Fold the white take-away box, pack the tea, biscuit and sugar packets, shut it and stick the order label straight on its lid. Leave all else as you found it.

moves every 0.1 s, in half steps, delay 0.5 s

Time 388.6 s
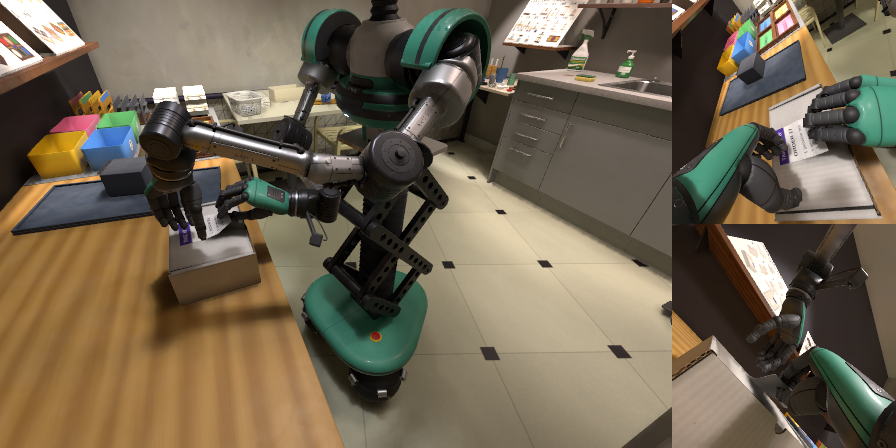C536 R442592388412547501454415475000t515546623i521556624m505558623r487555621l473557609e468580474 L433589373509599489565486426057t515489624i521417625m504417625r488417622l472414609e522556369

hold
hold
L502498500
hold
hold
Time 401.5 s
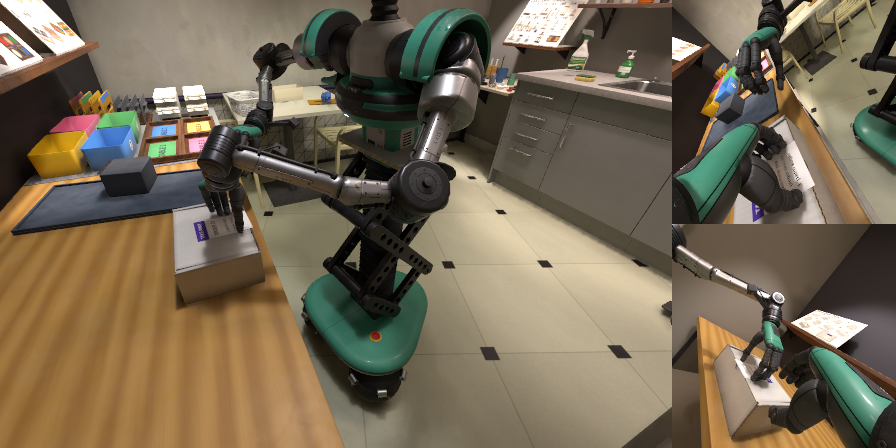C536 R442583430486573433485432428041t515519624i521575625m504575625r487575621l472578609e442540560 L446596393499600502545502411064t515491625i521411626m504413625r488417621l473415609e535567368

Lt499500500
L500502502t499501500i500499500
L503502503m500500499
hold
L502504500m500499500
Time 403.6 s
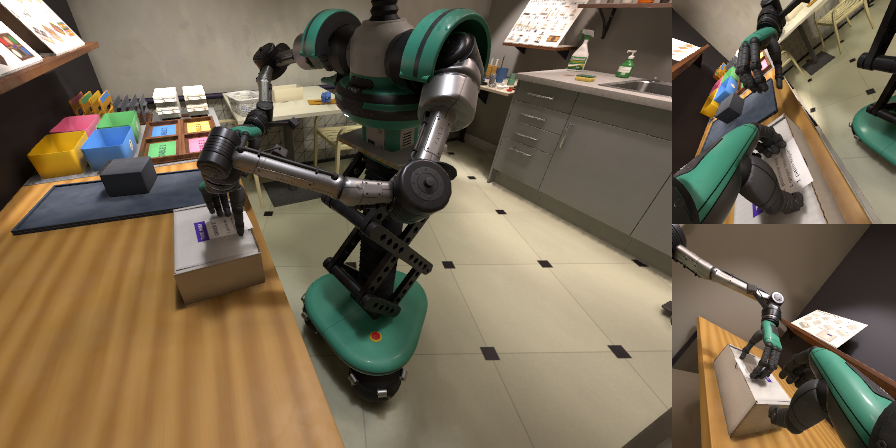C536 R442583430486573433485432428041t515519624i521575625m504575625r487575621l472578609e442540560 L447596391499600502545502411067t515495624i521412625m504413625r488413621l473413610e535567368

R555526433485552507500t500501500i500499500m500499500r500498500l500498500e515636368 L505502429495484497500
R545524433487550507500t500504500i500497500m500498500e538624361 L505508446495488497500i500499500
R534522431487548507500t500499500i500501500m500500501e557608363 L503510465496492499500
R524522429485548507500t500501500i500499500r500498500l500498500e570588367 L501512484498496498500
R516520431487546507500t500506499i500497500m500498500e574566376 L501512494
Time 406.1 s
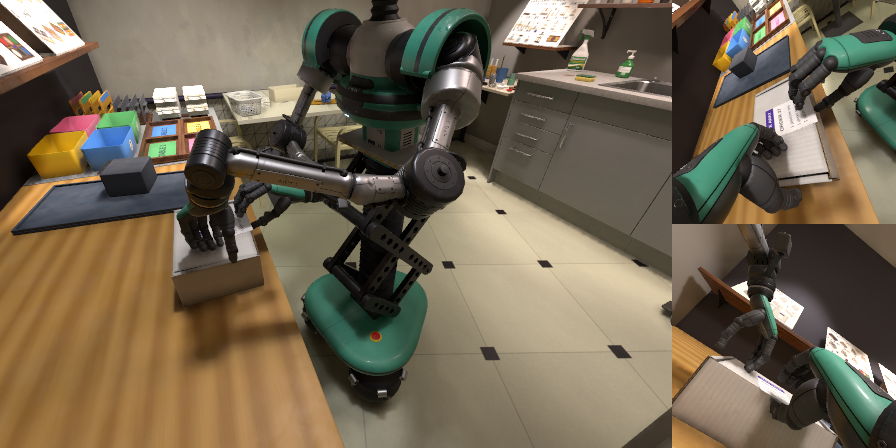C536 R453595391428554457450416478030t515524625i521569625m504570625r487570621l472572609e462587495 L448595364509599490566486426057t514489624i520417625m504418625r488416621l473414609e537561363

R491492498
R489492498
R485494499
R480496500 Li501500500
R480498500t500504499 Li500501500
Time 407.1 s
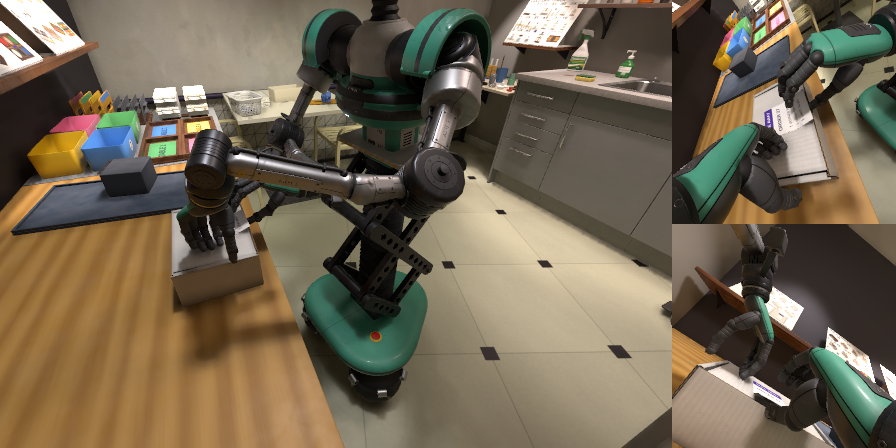C536 R450591391428554456450416477034t515521625i521569625m504570625r487570621l472572609e460586495 L448595364509599490566486426059t514489624i521416625m504416625r488416621l473414609e537561363

R500498500500498500500t500504499
R502496502500496500500t500498500
R500494500500496500500
R496496499500496500500t500497501
R491498498500496500500 Lm500501501
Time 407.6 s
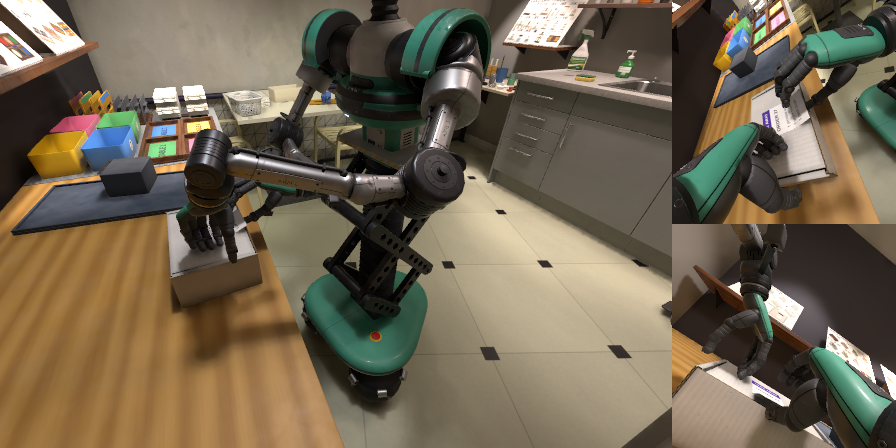C536 R448591391428554456450416477033t515521625i521569625m504570625r487570621l472572609e460586496 L448595364509599490566486426058t515489624i521417625m504416625r488416621l473414609e537561363

R489500498500496500500
R487500499500496500500
R488500501e485492505
R492500500 Lm500501500
hold
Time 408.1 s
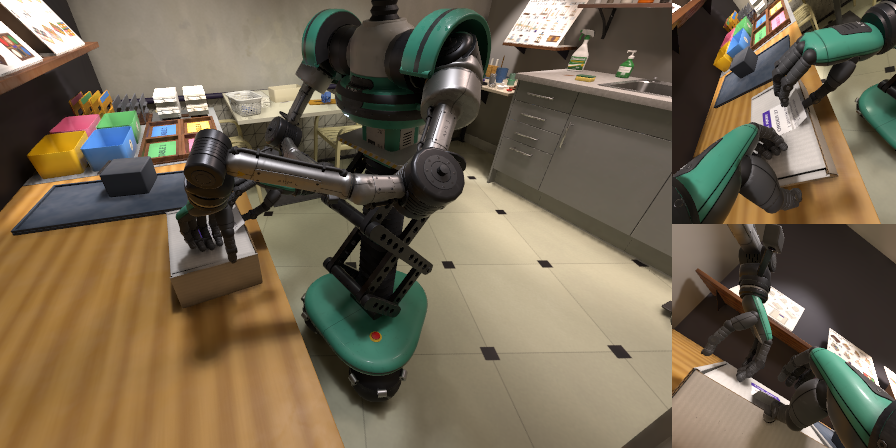C536 R448590391429554454451416476030t515525624i521569625m504570625r487570621l472572609e458585497 L448595364509599490566487426058t515489624i521417625m504416625r488416621l473414609e537561363

Lm500501500
L504506499
Rt500503500i500497500m500497500r500497500l500497500
R502502500502498498500t501505499i500499500m500499500
R502504502t500502500m500499500r500500501l500499500 L504508499m500502500
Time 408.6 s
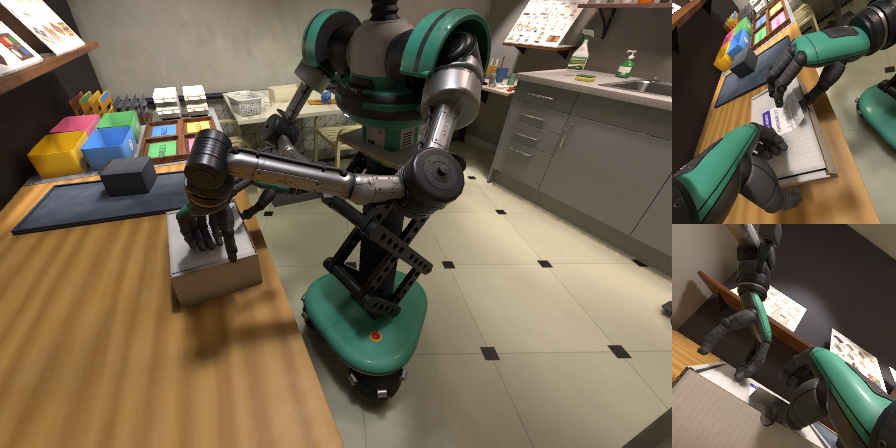C536 R445590391431554453452416475030t515524625i521569625m504570625r487570621l472572609e456584498 L448595364509599490566487426058t515489624i521417625m504417626r488416621l473414609e537561363

R502506502501500496500t500503500i500496500m500496500r500496500l500496500
R502506502503500495500t500503500i500498500m500498500r500495500l500495500 L504510499
R502504500503500495500t500501500i501500500r500499500l500499500 Lm501502501
R502504500503500495500t500504500i500496500m500495500r500496500l500495500
R502504500503500495500i500496500r500495500l500495500
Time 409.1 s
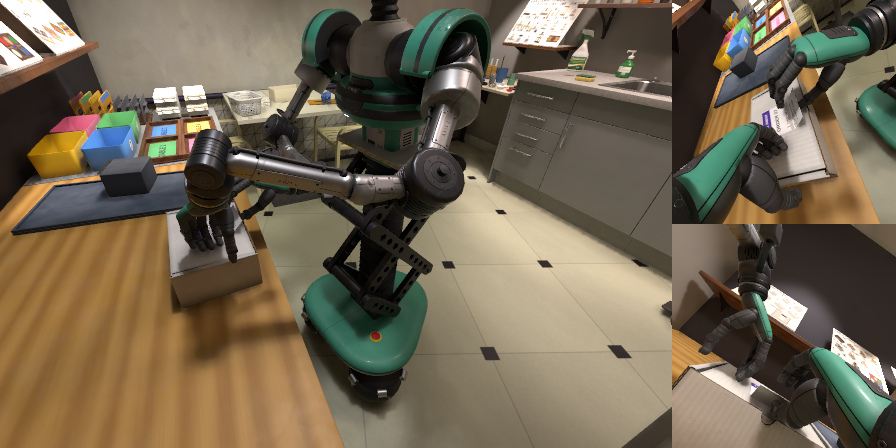C536 R446591390431555453451417474026t515527624i521568625m504568625r487568621l472570609e456584498 L448595364509599490566487426058t515489624i521417625m504416625r488416621l473414609e538561363

R502504502t500504500i500496500m500495500l500494500 L503510497
R504504501t500504500i500495500m500495500r500495500l501495500 Lm500501501
R504506501t500504500m500495500r500495500l500494500
Rt500504500i500495500m500495500r500495500l500494500
R500502500t500504500i500495500m500495500r500495500l500495500 Lm500500501
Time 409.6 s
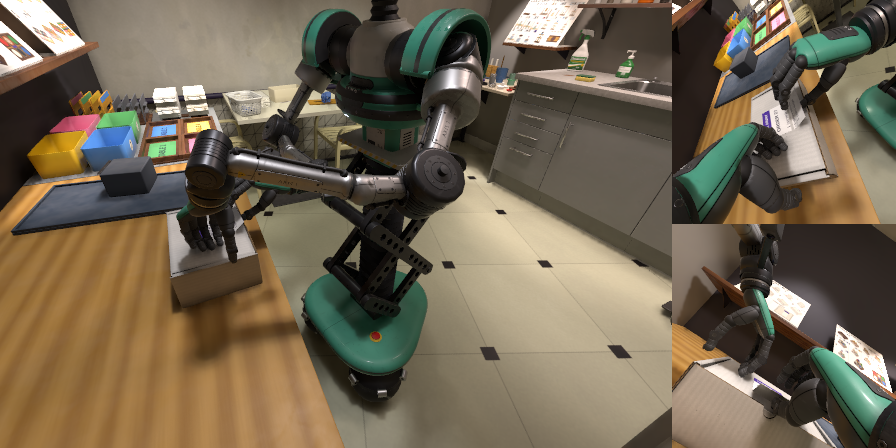C536 R446592391434559454448419472018t515531624i521564625m504564625r487564622l472565610e456584499 L448595364508599490566487426057t515489624i521417625m504418625r488416621l473414609e538561363

Rt500504500i500495500m500495500r500495500
Rt500505500i500495500m500495500
Rt499505500i500495500
Rt500506498i500498499m500499499l500497500
R500502498t501512495i499495497m500497497r501497499
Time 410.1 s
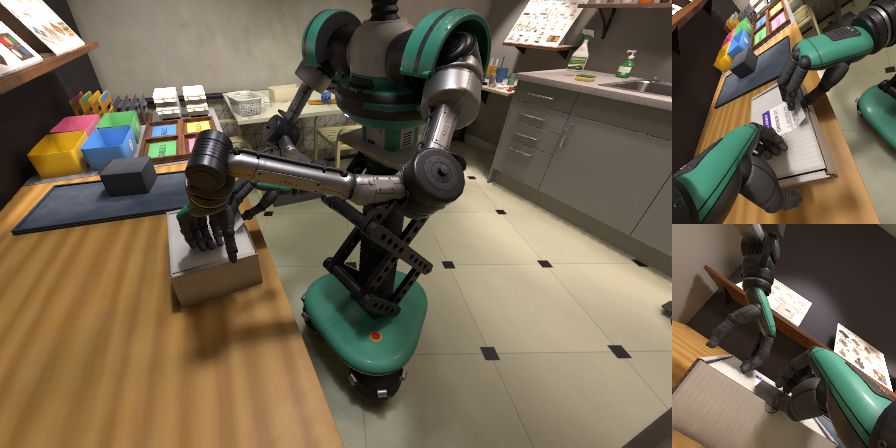C536 R447593391434560454447420472005t515537624i521557625m504556626r487555622l472555610e457585499 L448595364508599490566487426057t515489624i521417625m504418625r488416621l473414609e538561363

Rt502517492i499493496m500496497 Li499500501
Rt502516493
Ri500492497m500494498l500498499
R498498498r500497499 Lm500500501
R498496498l500499500
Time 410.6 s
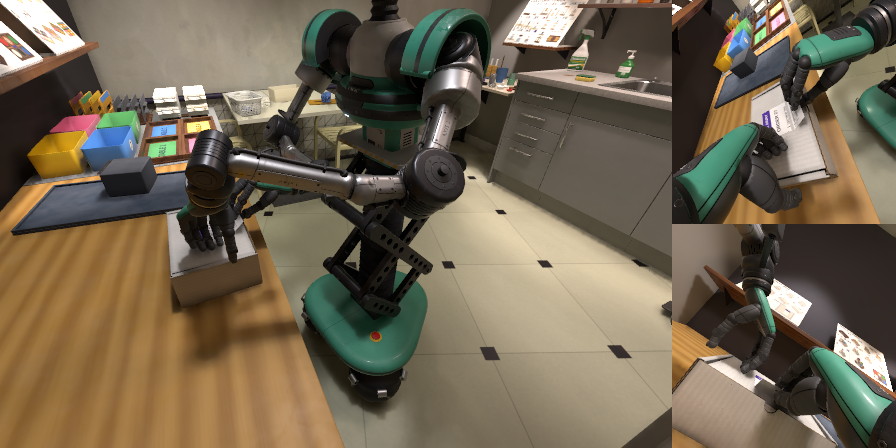C536 R447593392434560454447420472000t515540625i521552626m504552626r487552622l472552610e457585499 L448595364508599490566487426057t515489624i521417625m504417625r488416621l473414609e538561363

R498494498 Li500500499m501500500
R498494498
R498492498
R498492498
R495494497 Lm500499501
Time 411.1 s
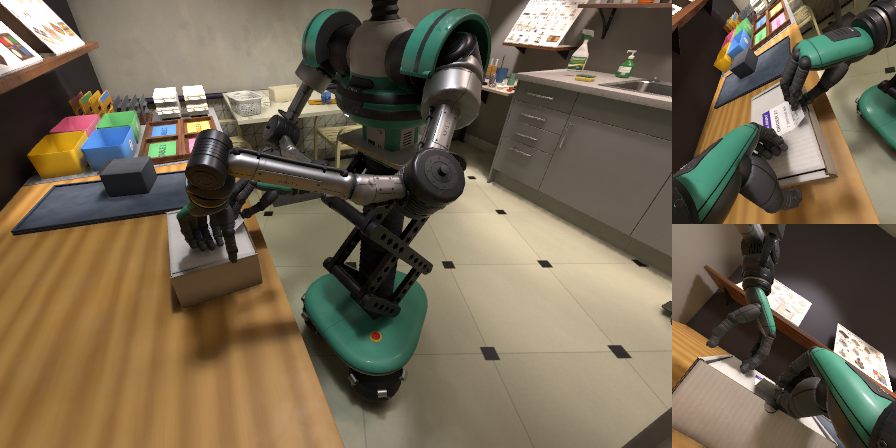C536 R447593391434560454447420472000t515541624i522552625m503552625r487550622l472549609e457585499 L448595364508599490566487426057t515489624i521417626m504417626r488416621l473414609e538561363

R497494497
R498494498
hold
hold
hold
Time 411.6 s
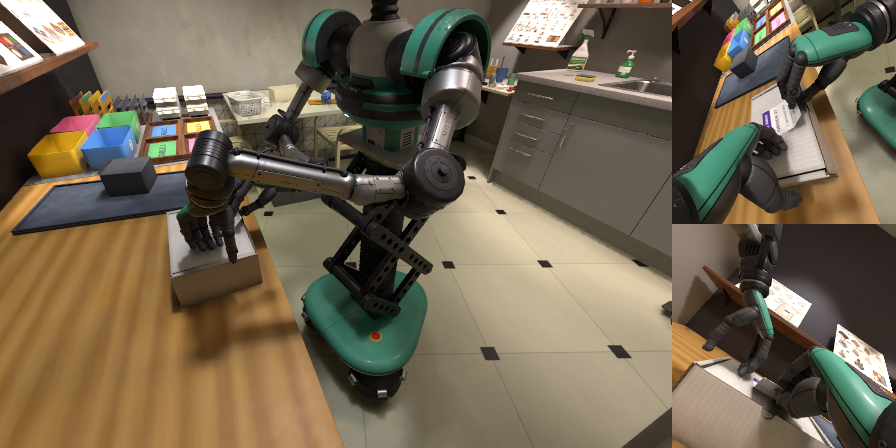C536 R446591391434560454447420472000t515541624i522552625m503552626r487548621l472549609e456585499 L448595364508599490566487426057t515489624i521417625m504417625r488416621l473414609e538561363

R498496498
R495492497498500502500 Li500500501
R495488497497500505500m501494497r500499500
R495488497497500505500
R495488497
R493488497497500505500
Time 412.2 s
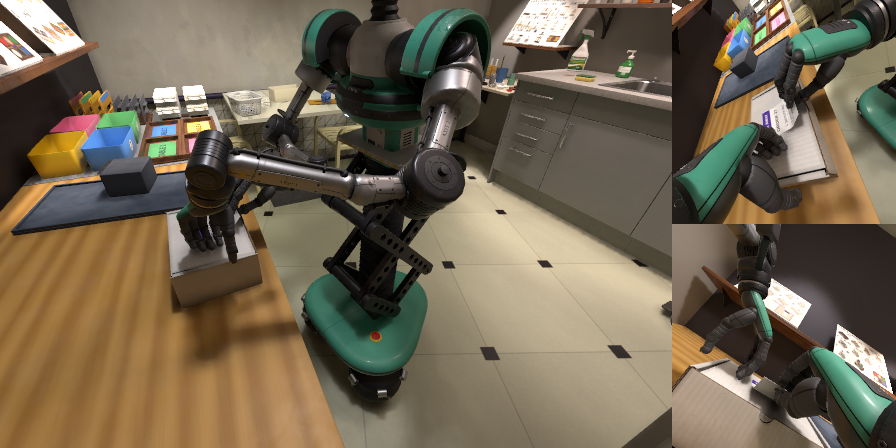C536 R446590391434560454447420472000t515541624i522552625m503552626r487548621l472549609e456584499 L448595364508599490566487426057t515489624i521417625m504417625r488416621l473414609e538561363

R493488497
R495488497497500505500
R495488495 Li501500500
R493490495499500504500 Lm499500501
R493490495499500504500 Li501500499
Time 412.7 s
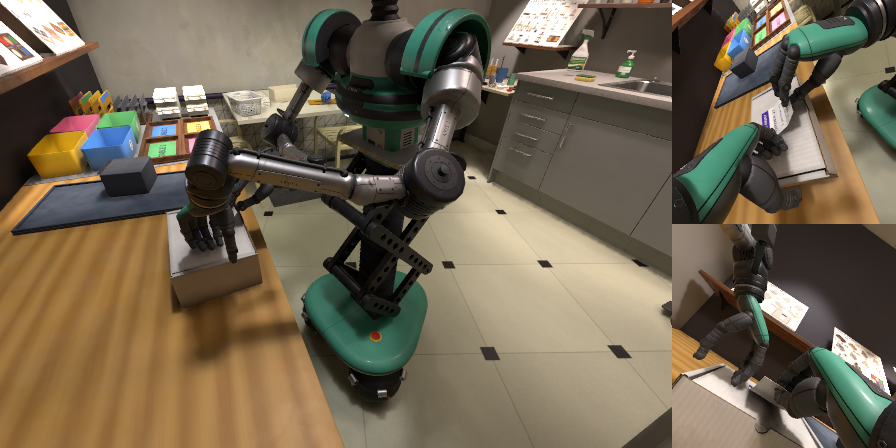C536 R445587391433557453449418473000t516541624i522552625m504551626r487548621l472549609e455584498 L448595364508599490566487426057t515489624i521417626m504417625r488416621l473414609e538561363

R495490497497500505500
R495492497
R498498498 Li499500500m500499501
hold
hold
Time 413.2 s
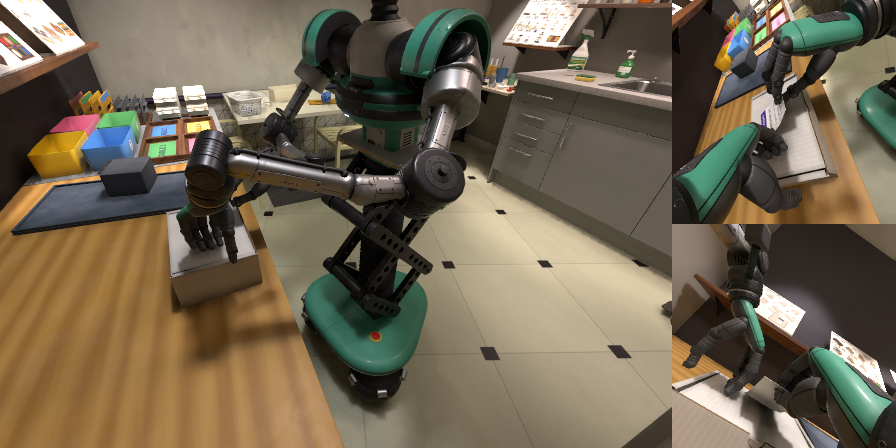C536 R444584390430553452453416475000t516541624i522552625m504551626r487547621l472549609e454583498 L448595364508599490566487426057t515489624i521417626m504417625r488416621l473414609e538561363

hold
Rt501515495m501493496r500499500
hold
R500502498
Lm500498501
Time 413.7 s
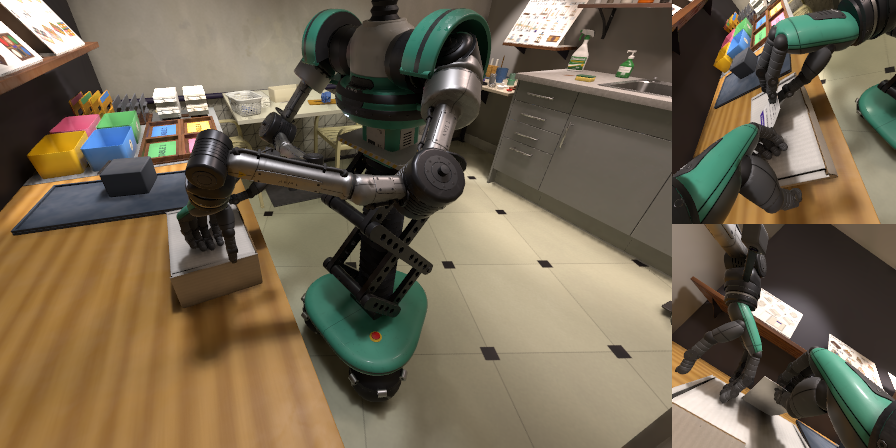C536 R443583390429551451454414476000t516541624i522552625m504551626r487547621l472549609e454583498 L448595364508599490566487426057t515489624i521417625m504417625r488416621l473414609e538561363

hold
hold
R492490493500502500500e494492491 L502508498
R485480489500504500500 L502504500
R482480483500504500500 L502500500
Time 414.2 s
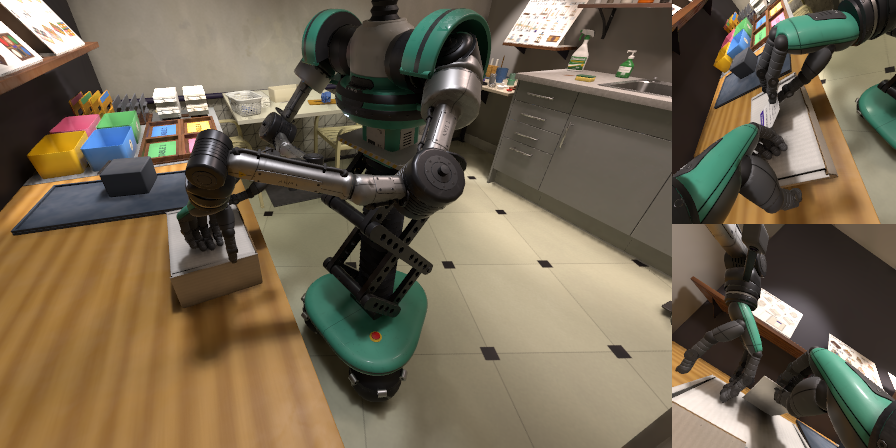C536 R443583390429551451454414476000t516541624i522552625m504551625r487547621l472549609e454583498 L448595364508599490566487426057t515489624i521417625m504417625r488416621l473414609e538561363

R482488483500504502500 L502496500
R482492481500504502500 L502492500
R480494482498506502500 L500486500
R487496488 L500478500m500501499
L500478500
R500500500 L500484500m500501499
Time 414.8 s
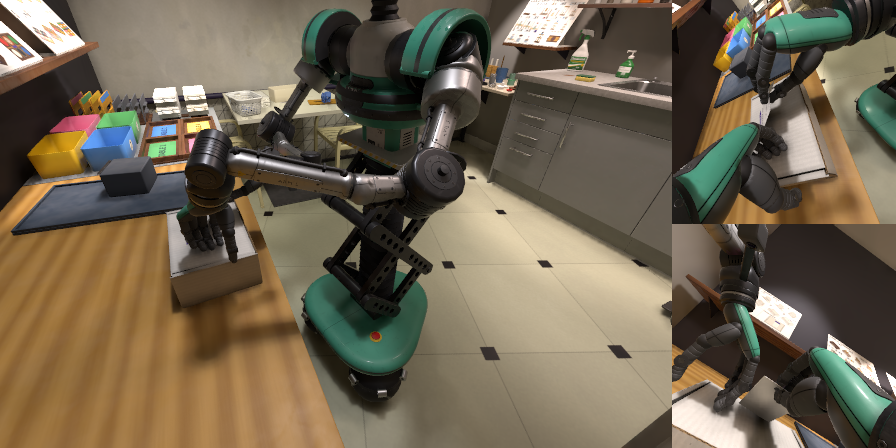C536 R440580388428551453454414477000t516542624i522552625m504551625r487547621l472549609e453581495 L448595364509599490566486426058t515489624i521417625m504416626r488416621l473414609e538561363

L500494502
hold
hold
hold
hold
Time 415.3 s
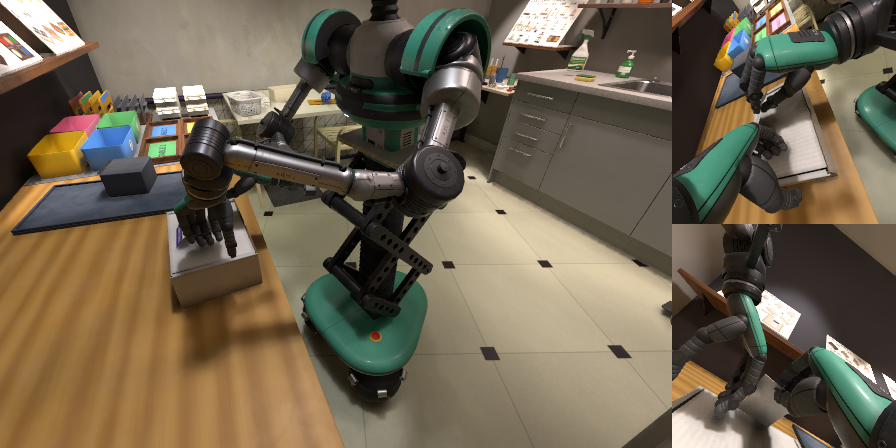C536 R437579384426550455454413479000t516542624i522552625m504551625r487547621l472549609e454580492 L449591364510599489566486426058t515489624i521417625m504416625r488416621l473414609e537559362

hold
R500500502
hold
hold
hold
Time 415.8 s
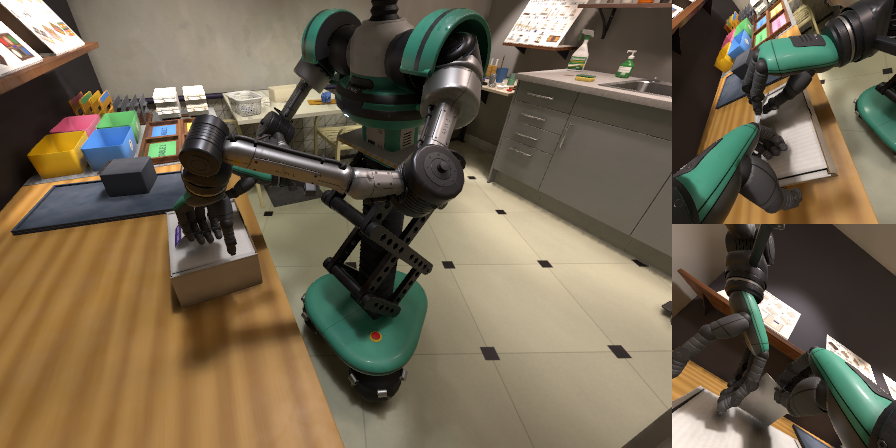C536 R437579384426550455454413479000t516542624i522552625m504551625r487547621l472549609e454580492 L449590364510599490566486426057t515489624i521417625m504417625r488416621l473414609e537559362

R503510505502498498500
R506520511502496498500
R511526512
R514524509 L496498501
R516524507 L478496503500498500500
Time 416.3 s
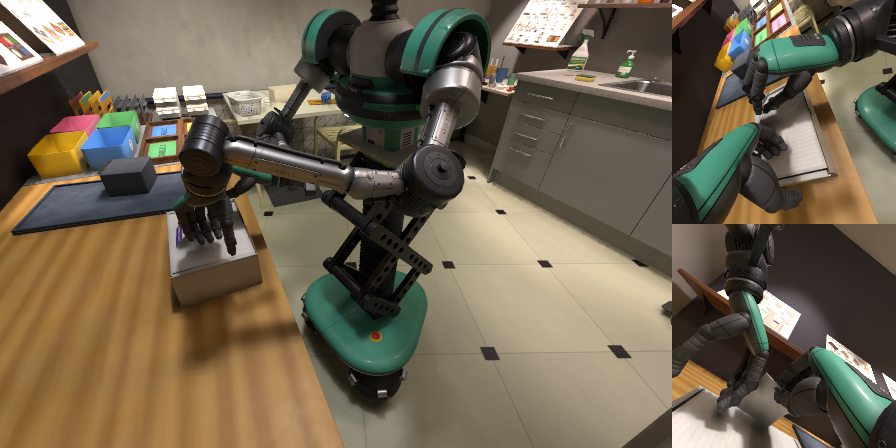C536 R437579384426550455454413479000t516542624i522552625m504551625r487547621l472549609e454580492 L449590364510599490566486426057t515489624i521417625m504417625r488416621l473414609e537559362

R513524505e503504503 L458496505
R511528506 L447496511500498500500
R509528506 L450498517500498500500
R511528506 L460500523
R511524506 L470504531
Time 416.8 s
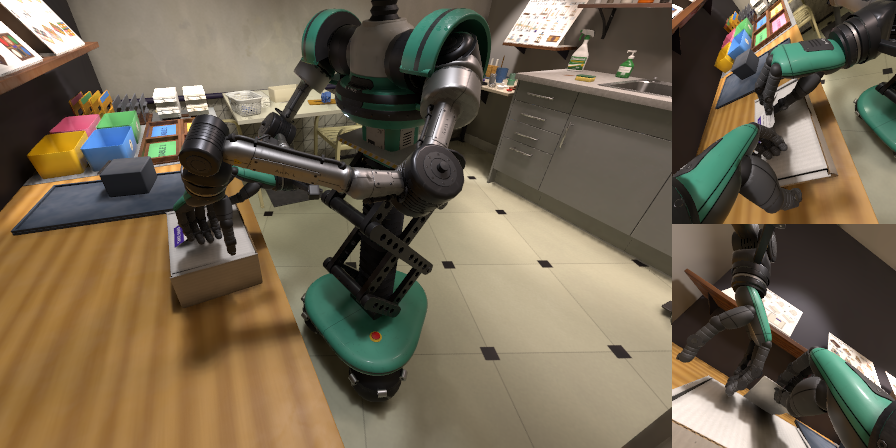C536 R439584386427551454454414478000t516542624i522552625m504551625r487547621l472549609e455582495 L448590364510599490566486426057t515489624i521417625m504417625r488416621l473414609e537559362

R507516503 L475508538
Ri498490496r501498499 L477510538
L485506526
L494502509500498500500
hold
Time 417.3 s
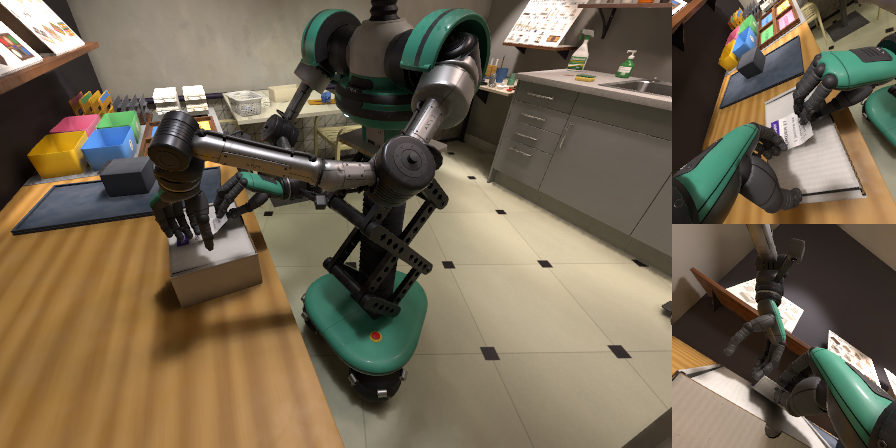C536 R442591388427551454454414478000t516542624i522552625m504551625r487547621l472549609e457584495 L437590367510599490568486428057t515489624i521417625m504417625r488416621l473414609e526556366

L502500500
R500500500500498498500i500491497m500495498r500499500
R500500502500494498500
R500498502500492500500
R500498502500490500500
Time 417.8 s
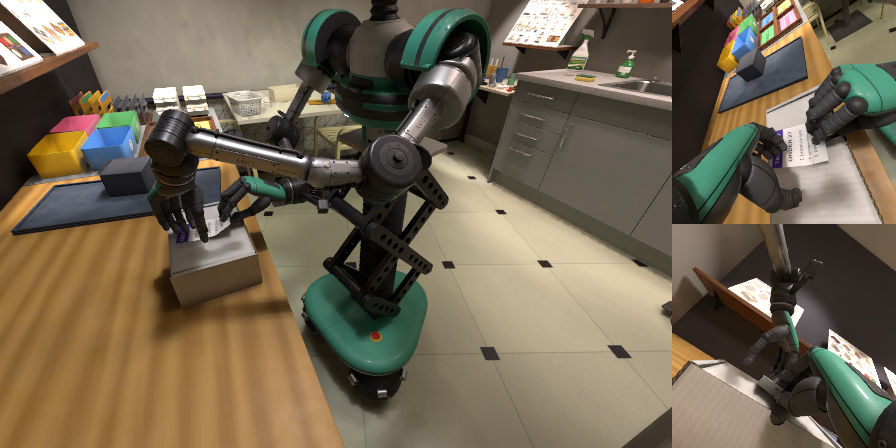C536 R442593388427551454454414478000t516541624i520553625m504550625r488547621l472549609e457584495 L432591375510599490568486428057t515489624i521417625m504417625r488416621l473414609e522557369

R498500502500490500500
R500500500500490500500
R498500500500490500500
R500500500500492500500
hold
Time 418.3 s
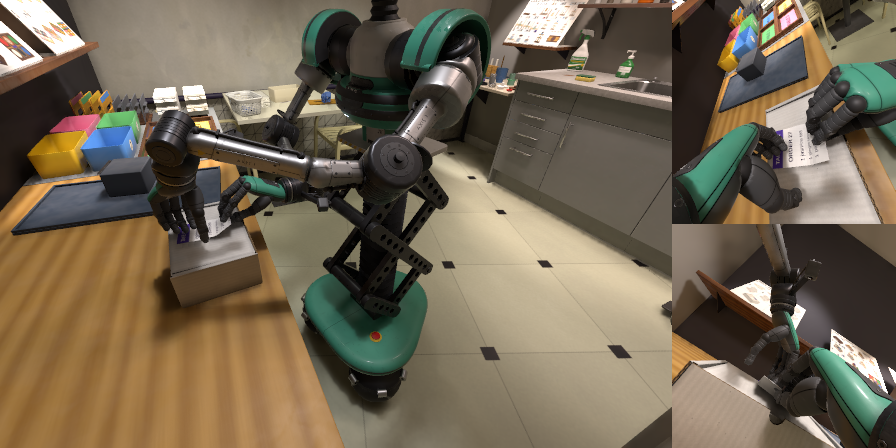C536 R443593388429551452454414476000t516541624i521552626m504550625r488547621l472549609e456584497 L432592375510599490568486428057t515489624i521417625m504417625r488416621l473414609e522557369

R500500500500498500500
Rt500515494i499491496r500498499
hold
hold
R498500500500498500500 L500502500
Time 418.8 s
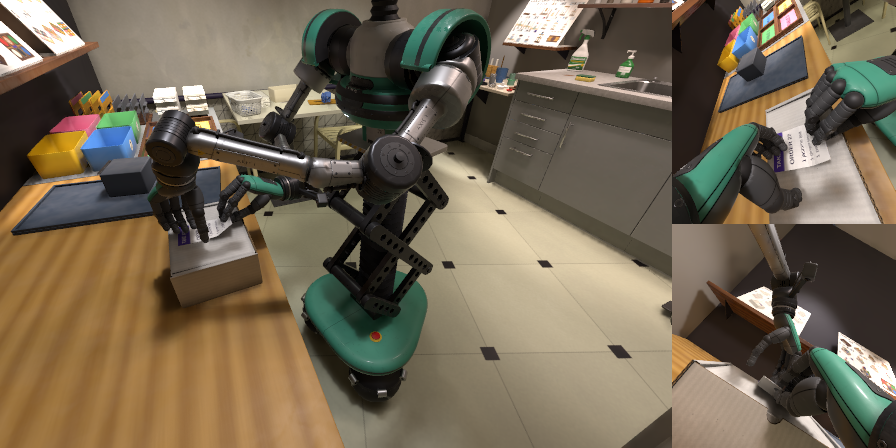C536 R443593388433551446456414472000t516541624i521552626m504550625r488547621l472549609e453583501 L432592375510599490568486428057t515489624i521417625m504417625r488416621l473414609e522557369

R498500502500496500500 L500504500
R498500502500494500500 L500506502
R500500500500494500500 L500508502
R498500500 L500510500
L502512498
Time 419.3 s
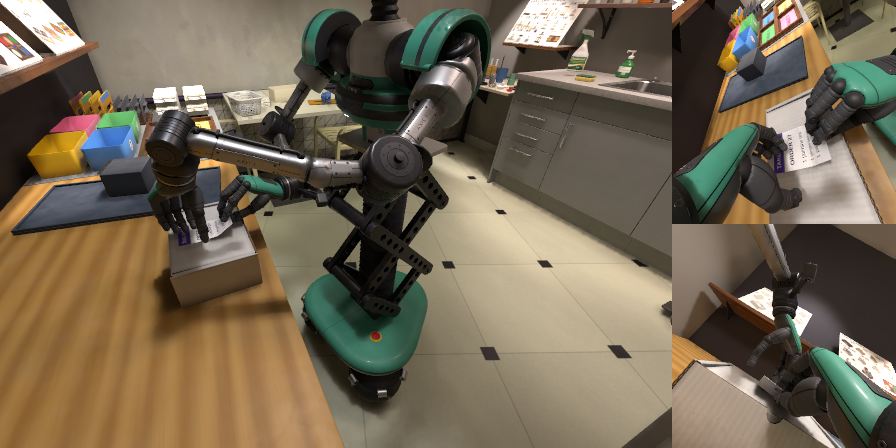C536 R443593388434551445457414472000t515541624i520552625m504550625r487546621l472549609e453583501 L432592374510599490568486428057t515489624i521417625m504417625r488416621l473414609e522557369

R500500500 L500512500
L500510500
L500512500
L502512498m500499501
L502512498
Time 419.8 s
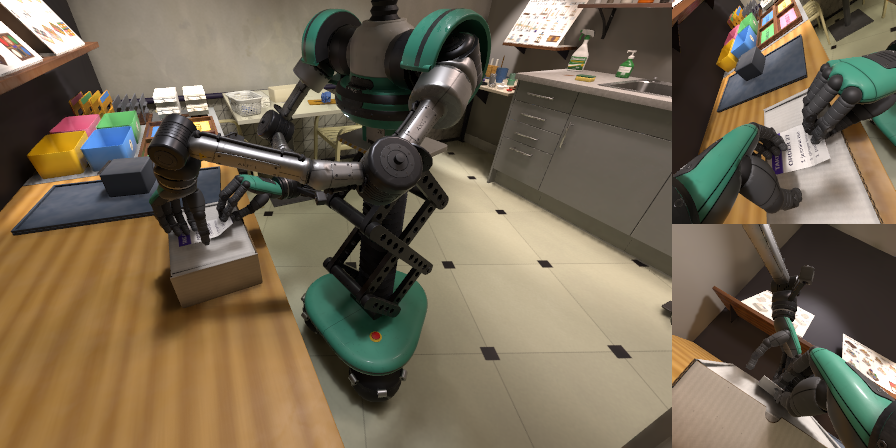C536 R443593388436551443458414470000t515541624i520553625m504550625r487546621l472549609e452582503 L432593375510599490568486428057t515489624i521417625m504417625r488416621l473414609e522558369

Rt500512495i500494497m501496498 Lm500498501
R498496498t500504498i500498499m500499499r500499500 Li500498501
R498494498t500499500i500501500m500501500r500501500l500501500
R497492497t500499500i500502500r500502500l500502500 Lm500497501
R497494497i500501500m500501500 Lm500497501
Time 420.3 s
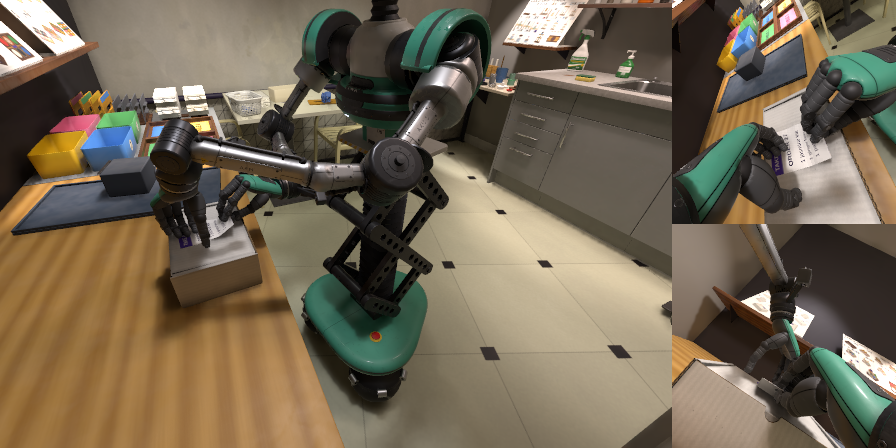C536 R443593388436551443458414470000t515541624i520552625m504551625r487546621l472549609e452582503 L432595375509599490568487428056t515489624i521418625m504418625r488416621l473414609e523559370

R495494497t500499500i500502500m500502500r500502500l500502500e493494497 Li501497500
R495494497t501497500i500503500m500503500r500503500l500503500e493494497 Lm500497501
R495494497t501491500i500508500m500510500r500510500l500510500e495496497
R495494497t500495500i500503500m500504500r500508500l500508500 Lm500496501
R497494497t500491499i500506500m500507500r500508500l500509500 Li500497501
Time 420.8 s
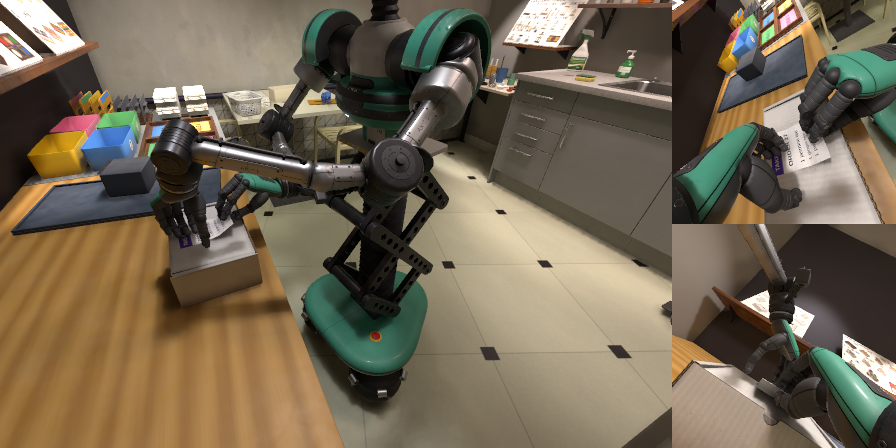C536 R442592388436551443458414470000t515539624i521553625m504552625r487547621l472550609e452582503 L432595375509599491568487428056t515489624i521418625m504418625r488416621l473414609e523559370

R497494497m500503500r500507501l500506500
R496496499t500489499i500509500m500509500r500510501l500510500 Li500496500
R496496499t501488499i500509500m500509500r500510500l500509500
Rt500490500r500508500l500507500
hold
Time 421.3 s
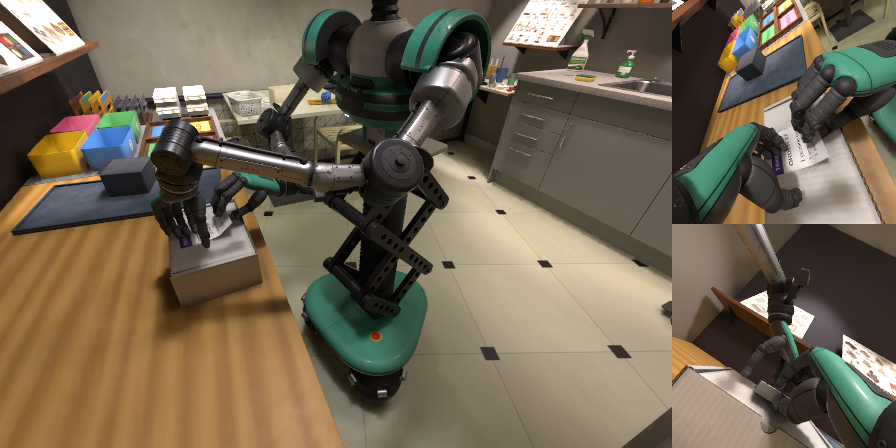C536 R442590388436551443458414470012t515532624i521559625m504559625r487556621l473559609e450581502 L432595375509599491568487428057t515489624i521418625m504418625r488416621l473414609e523559369

hold
Rt499500500 Lm499496501
R500500500t499502500
Rt499504501
Rt500506501
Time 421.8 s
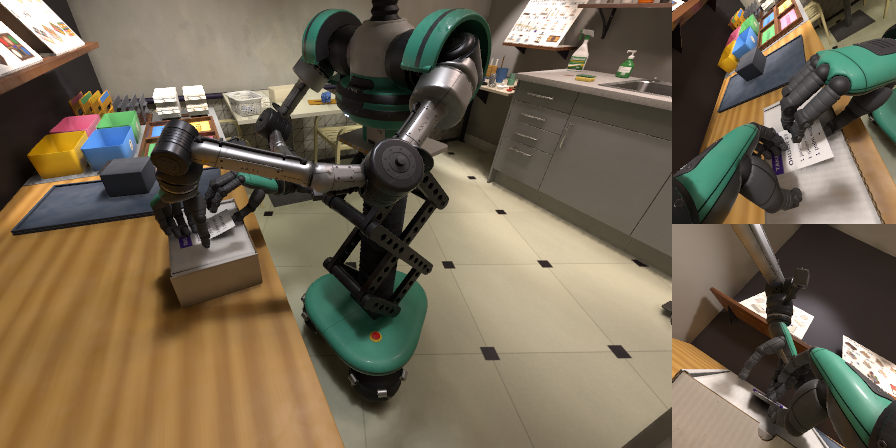C536 R441589387436551443458414470036t516518623i521570625m504570625r487569621l473571609e450581502 L432595375509599491568487428057t515489624i521417625m504417625r488416621l473414609e523559369

hold
Rt500504500
R498502500t500504500i500497501m500497500r500498500l500498500
R498504500t500504499i500499500m500499500
R498508500t500501500m500499500
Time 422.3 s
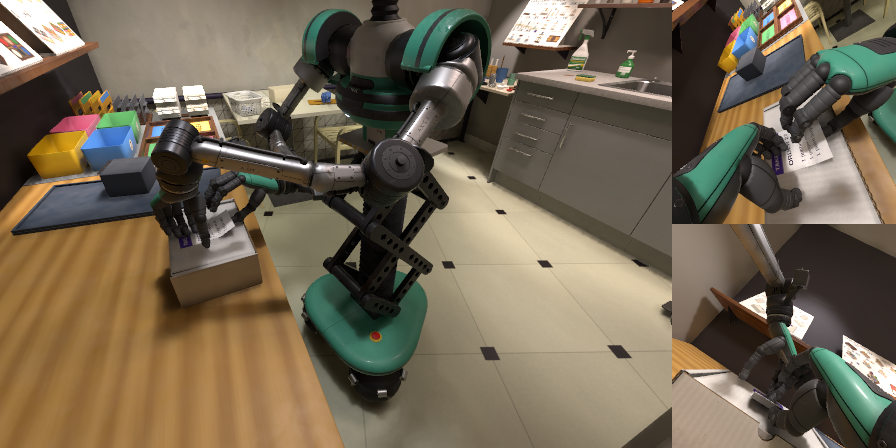C536 R441589387436551443458414470038t515518624i521571625m504570625r487570622l473572609e450581502 L432595375509599490568487428057t515489624i521417625m504417625r488416621l473414609e523559369

R500508502t500504500i500496500m500496500r500496500l500496500 Lm499496502
R502506502t500503500i500497500m500499500r500495500l500495500
R500506502t500501500i500500501m500499500r500499500l500499500
R500506500t500504500i500497500m500495500r500495500l500495500
R500506500i500495500m500495500r500495500l500495500
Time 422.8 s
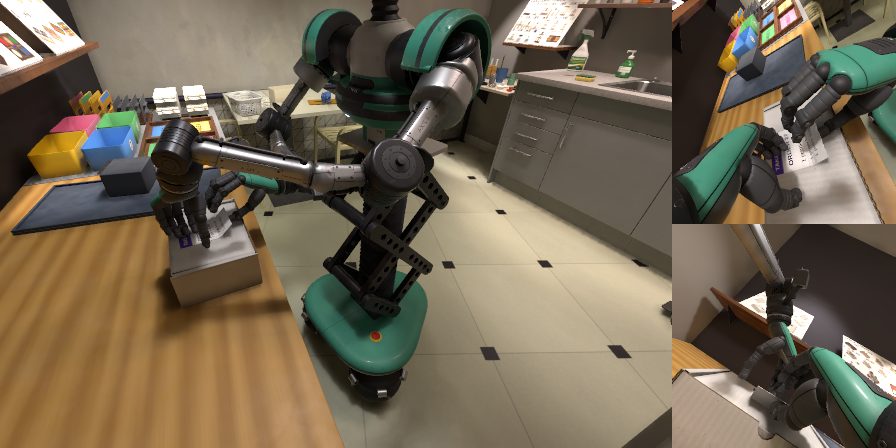C536 R441589387436551443458414470029t515525624i521569625m504569625r487569622l473571609e450581502 L432595375509599490568487428057t515489624i521417625m504417625r488416621l473414609e523559369

R502506500t500508500i500494500m500495500r500495500l500494500
R502506502t500504500i500495500m500495500r500495500l500495500 Li500499500m500495501
R500506502t500504500i500494500m500495500r500495500l500494500
R500506500t500504500i500494500m500495500r500495500l500494500
R500506500i500494500m500495500r500495500l500494500
